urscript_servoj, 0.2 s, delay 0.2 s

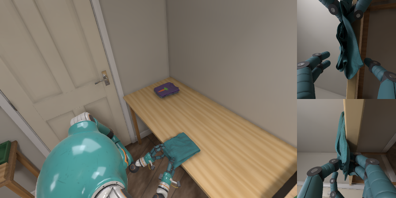R joints 44 48 -79 111 -81 -56 -64, 439 -47 760, 85 53 7, 8 1 -100, 0, tips 0 -14 144, 12 4 145, -12 3 144. L joints 38 33 -75 97 -92 -74 113, 443 52 758, 93 -23 28, 29 -1 -96, 79, tips 0 50 145, 12 -46 147, -12 -46 147. Torso joints 407. Base. Camera 113 -489 1654, 36 72 -59, 85 -52 -12
servoj([0.7707, 0.8395, -1.3756, 1.9429, -1.4143, -0.9790, -1.1212]) # right
rq_move(255) # right
set_thumb([0.000, -0.014, 0.144]) # right
set_index([0.012, 0.004, 0.145]) # right
set_middle([-0.012, 0.003, 0.144]) # right
servoj([0.6654, 0.5736, -1.3027, 1.6977, -1.6144, -1.2860, 1.9670]) # left
rq_move(95) # left
set_thumb([0.000, 0.050, 0.145]) # left
set_index([0.012, -0.046, 0.147]) # left
set_middle([-0.012, -0.046, 0.147]) # left
set_torso([0.407])
set_base([0.000, 0.000, 0.0000])

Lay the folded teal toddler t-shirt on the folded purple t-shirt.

set_thumb([0.000, 0.008, 0.133]) # right
set_index([0.012, -0.011, 0.137]) # right
set_middle([-0.012, -0.012, 0.137]) # right
servoj([0.6604, 0.5853, -1.2881, 1.7451, -1.5642, -1.2575, 1.9258]) # left
rq_move(151) # left
set_thumb([0.000, 0.039, 0.145]) # left
set_index([0.012, -0.028, 0.147]) # left
set_middle([-0.012, -0.027, 0.147]) # left
